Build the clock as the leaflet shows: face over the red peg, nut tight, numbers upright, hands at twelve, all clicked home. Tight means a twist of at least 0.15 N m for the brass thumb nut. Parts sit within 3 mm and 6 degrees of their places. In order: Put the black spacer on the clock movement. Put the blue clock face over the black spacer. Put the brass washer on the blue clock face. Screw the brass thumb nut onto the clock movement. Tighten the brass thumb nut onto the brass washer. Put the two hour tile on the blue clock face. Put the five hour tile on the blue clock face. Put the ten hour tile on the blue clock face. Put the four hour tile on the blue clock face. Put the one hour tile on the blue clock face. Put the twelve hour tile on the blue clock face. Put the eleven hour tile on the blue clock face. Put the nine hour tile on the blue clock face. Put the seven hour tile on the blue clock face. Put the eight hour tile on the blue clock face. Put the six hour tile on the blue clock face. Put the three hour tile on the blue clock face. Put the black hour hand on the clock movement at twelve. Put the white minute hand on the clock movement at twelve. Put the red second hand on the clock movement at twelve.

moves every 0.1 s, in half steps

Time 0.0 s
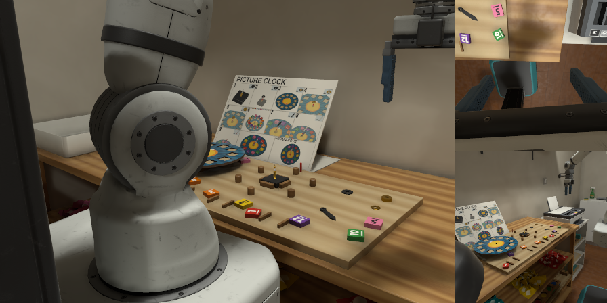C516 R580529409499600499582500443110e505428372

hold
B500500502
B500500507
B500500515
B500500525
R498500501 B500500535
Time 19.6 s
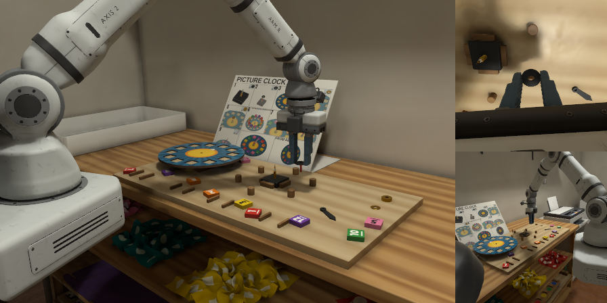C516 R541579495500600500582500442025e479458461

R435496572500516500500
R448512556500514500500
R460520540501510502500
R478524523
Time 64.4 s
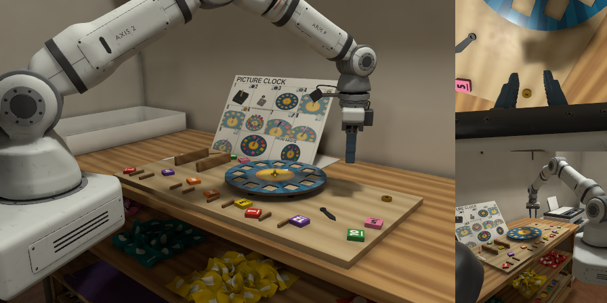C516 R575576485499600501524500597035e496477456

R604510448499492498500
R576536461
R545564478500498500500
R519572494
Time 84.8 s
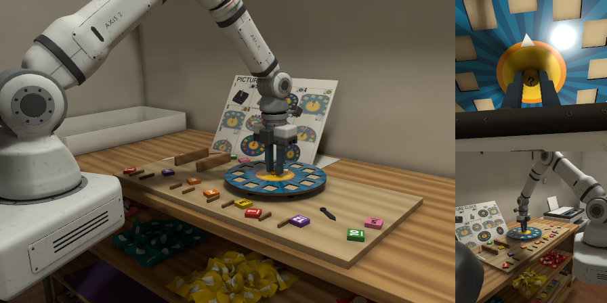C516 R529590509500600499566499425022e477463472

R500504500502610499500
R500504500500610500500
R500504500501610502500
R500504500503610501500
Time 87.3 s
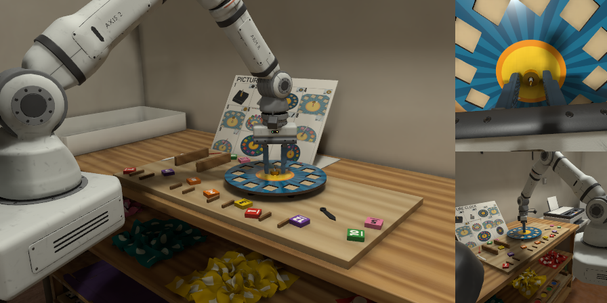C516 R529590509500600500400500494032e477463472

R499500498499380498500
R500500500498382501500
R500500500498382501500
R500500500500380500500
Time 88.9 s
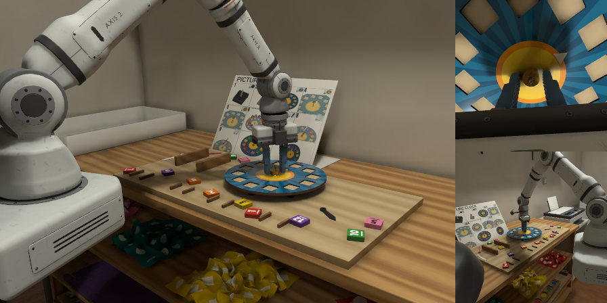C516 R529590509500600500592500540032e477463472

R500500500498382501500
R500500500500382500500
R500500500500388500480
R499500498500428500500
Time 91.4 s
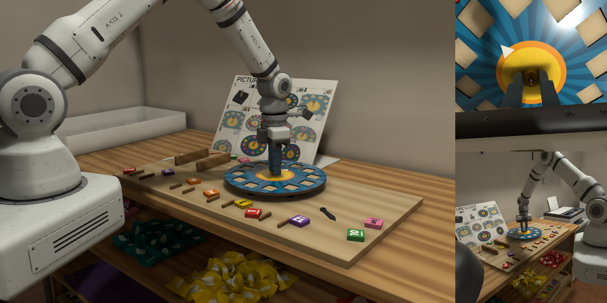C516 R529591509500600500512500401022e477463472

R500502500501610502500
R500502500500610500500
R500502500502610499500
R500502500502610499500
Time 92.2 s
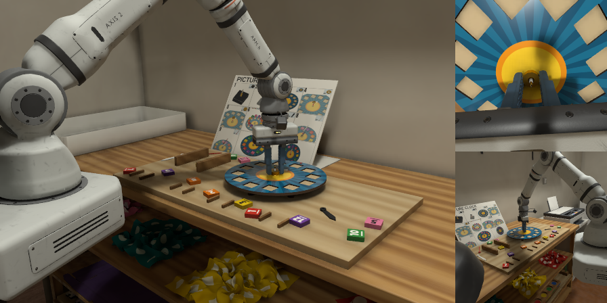C516 R529591509500600500400500491022e477463472

R500502500500610500500
R500502500502612499500
R500502500502604499500
R500502500500566500500
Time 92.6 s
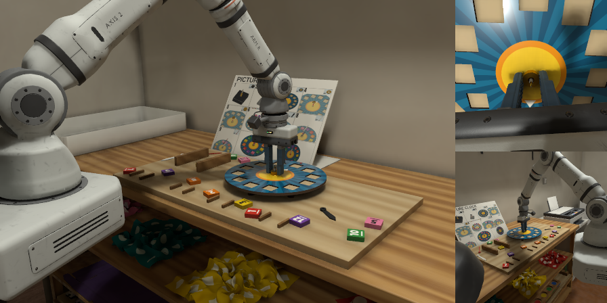C516 R529591509500600500422500562022e477463472

hold
R500502500500504500500
hold
R500502500500498500510
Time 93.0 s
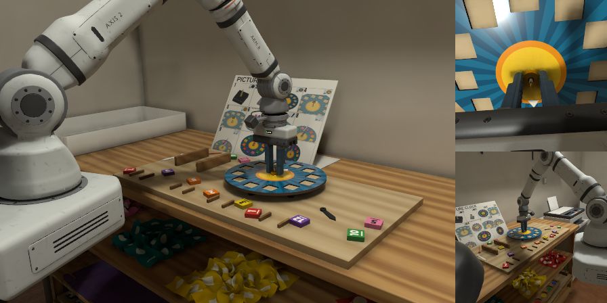C516 R529591509500600500425500566022e477463472

R500500500
R500498500500492500500
R500498500500452500500
R500498500500408500500
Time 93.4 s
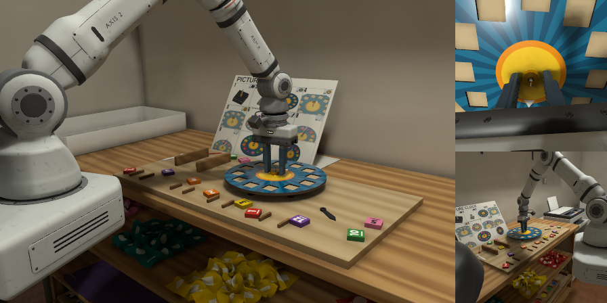C516 R529591509500600500411500546032e477463472

R500500500500384500500
R500500500500380500500
R500500500499380498500
R500498500499382498500
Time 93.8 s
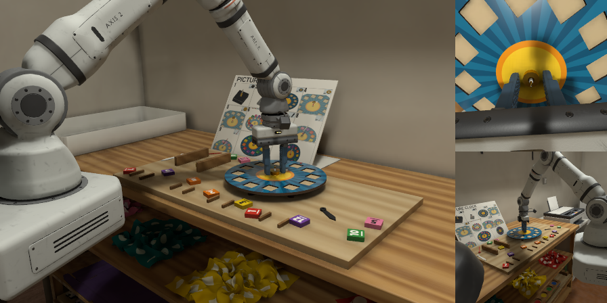C516 R529591509500600500404500472032e477463472

R500498500498382501500
R500500500498380501500
R500500500500380500500
R499500498500380500500
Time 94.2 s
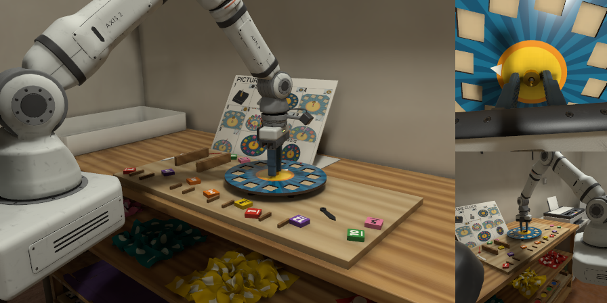C516 R529591509500600500469500405032e477463472

R499500498499380498500
R500500500499382498500
R500498500498382501500
R500498500498380501500
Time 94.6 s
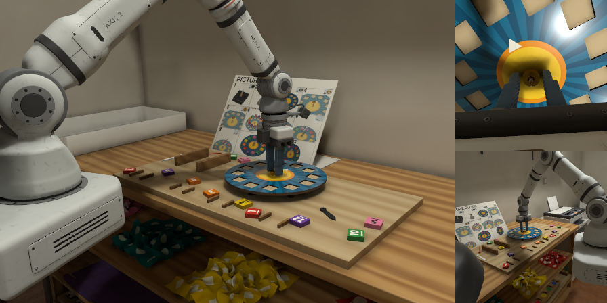C516 R529590509500600500553500415032e477463472

R500500500500380500500
R500500500499380498500
R500500500499382498500
R500500500500382500500
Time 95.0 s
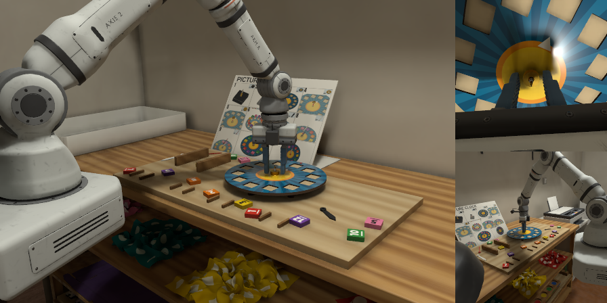C516 R529591509500600500599500486032e477463472

R500500500500380500500
R500500500499380498500
R500500500499380498500
R500500500497382499500
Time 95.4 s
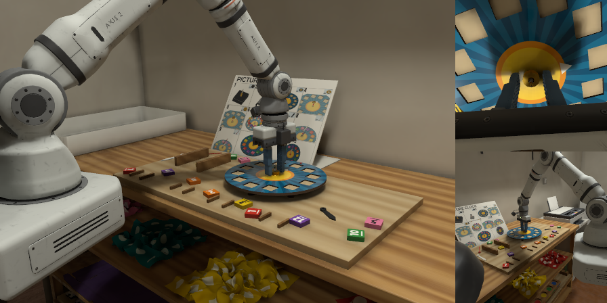C516 R529591509500600500574500567032e477463472

R499500498497382499500
R500498500500388500480
R500498500500428500500
hold
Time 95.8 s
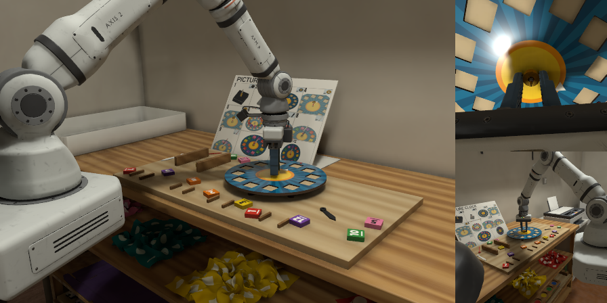C516 R529591509500600500519500598023e477463472

R500500500500496500500
hold
hold
R500502500500546500500
R500502500500592500500
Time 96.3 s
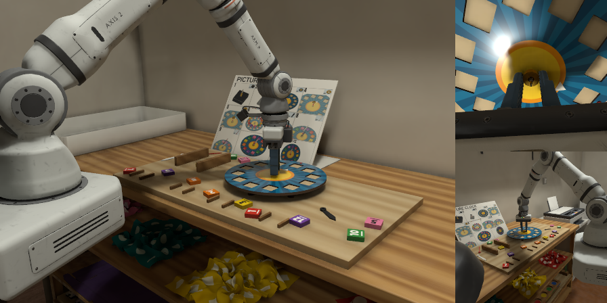C516 R529591509500600500530500595022e477463472

R500502500502614499500
R500504500503614501500
R500504500503614501500
R500504500501616502500
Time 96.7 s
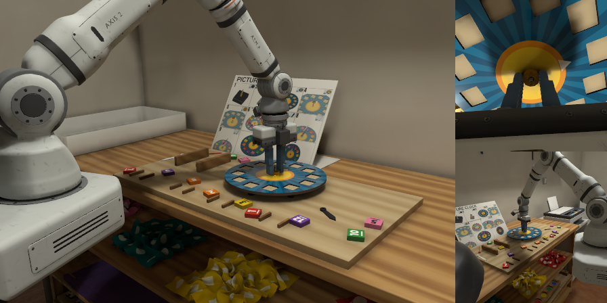C516 R529591509500600500590500543022e477463472

R500504500500616500500
R500504500500614500500
R500504500501614502500
R500504500501614502500
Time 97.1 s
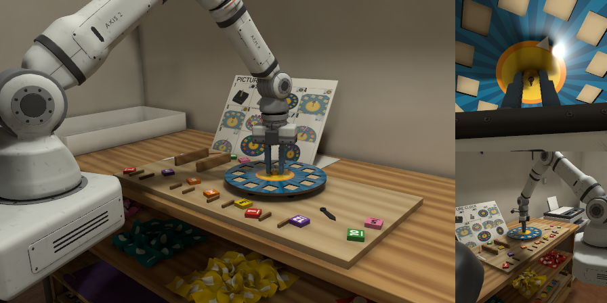C516 R529591509500600500592500462022e477463472

R500504500502616499500
R500504500502616499500
R500504500501614502500
R500504500501614502500
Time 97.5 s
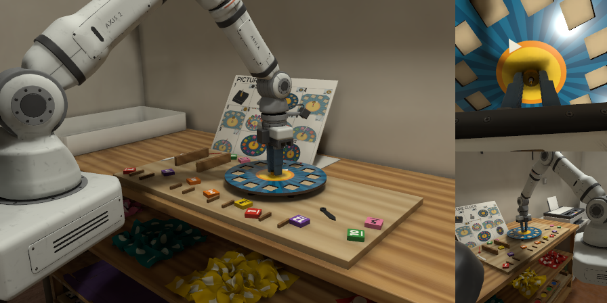C516 R529591509500600499534499406022e477463472

R500504500503614501500
R500504500502610499500
R500504500500588500500
R500504500500564500500
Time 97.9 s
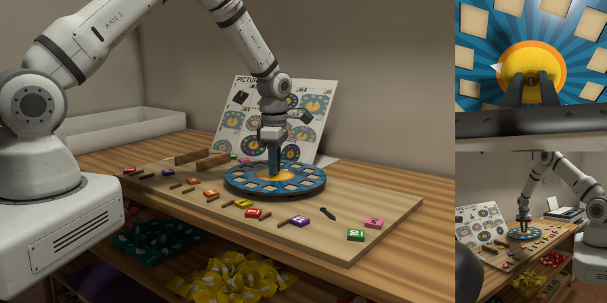C516 R529591509500600499460500408022e477463472

R500504500503552501500
R500504500503548501500
R500504500500548500500
R500504500500546500500
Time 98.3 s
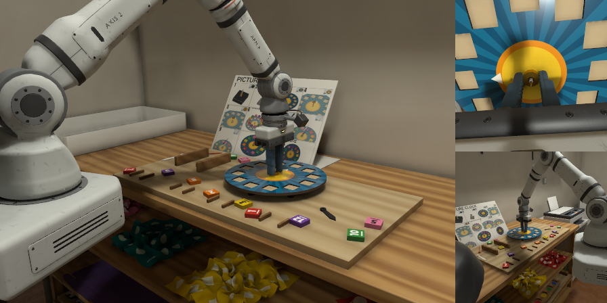C516 R529591509500600500431500428022e477463472

R500504500500536500500
R500504500500524500500
R500504500500518500500
R500500500500498500500
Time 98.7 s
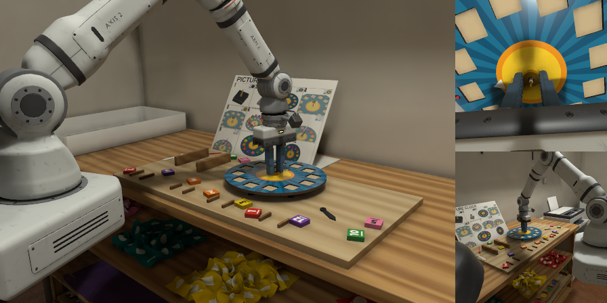C516 R529591509500600500418500443022e477463472

hold
hold
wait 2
R500500500500498500512
hold
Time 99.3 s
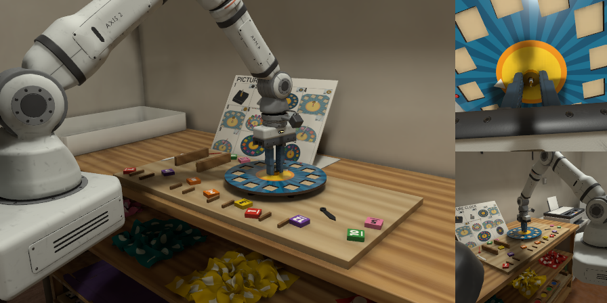C516 R529591509500600500420500440022e477463472

hold
hold
hold
hold
R500478500
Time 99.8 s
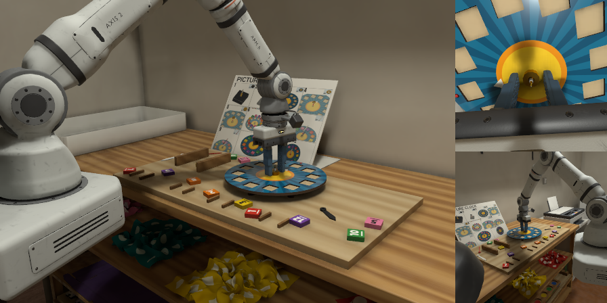C516 R529591509500600500420500440034e477463472

R497456499
R486428492500502500500
R468418483500502500508
R435442469500504500500
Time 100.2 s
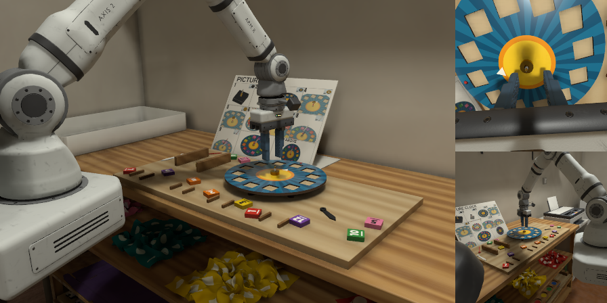C516 R526578507500600500420500440034e471454467

R404478454500508500500
R392498448500508500500
R391500446501508502500
R389502447501508502500
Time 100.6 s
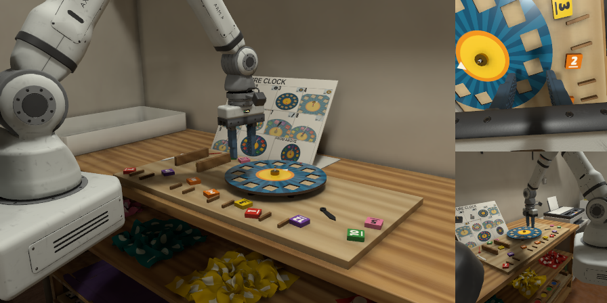C516 R505575497501600500417501445042e458443461

R395510450500508500500
R423538463498506501500
R456564478
R485572493
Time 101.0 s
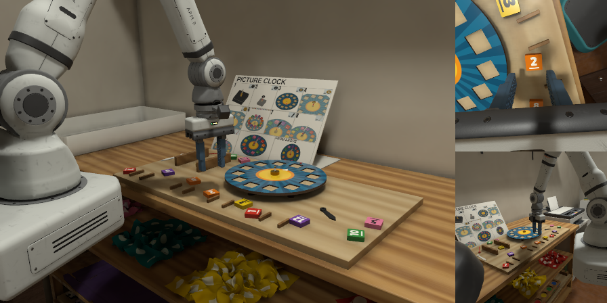C516 R488582489501600500414500448042e454441461

R496562497
R500544500
R502528499
R500512500
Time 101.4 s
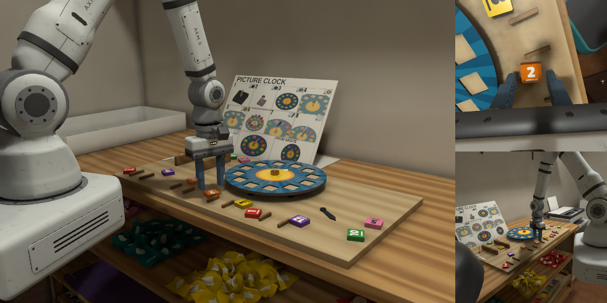C516 R487592489500600500414500448042e460447466

R500502500
hold
hold
R500512500
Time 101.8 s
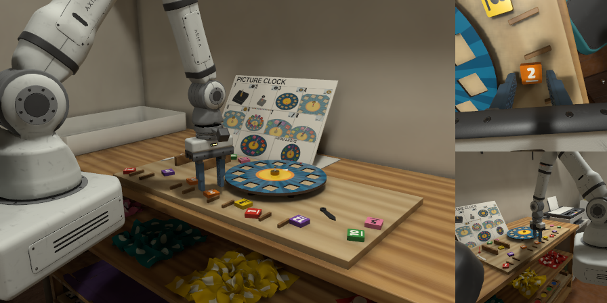C516 R487593489500600500414500448042e461447466

R500522500
R502520499
R502512499
R499506498
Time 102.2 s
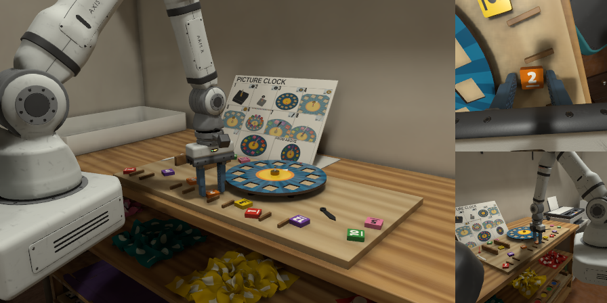C516 R487596489500600500414500448042e463449468

hold
hold
R500500500500500500479
hold
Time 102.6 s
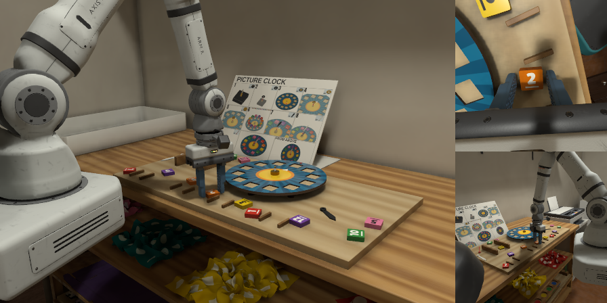C516 R487597489500600500414500448041e463450469

hold
hold
hold
hold
R500474500
